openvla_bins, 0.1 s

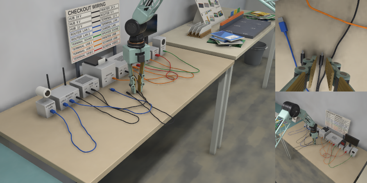R -4 -19 1615, 1 88 47, 89 -22 40, 25. Base. Camera 1567, -1 -88 -47

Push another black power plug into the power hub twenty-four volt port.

128 128 128 128 128 128 0 128 128 128
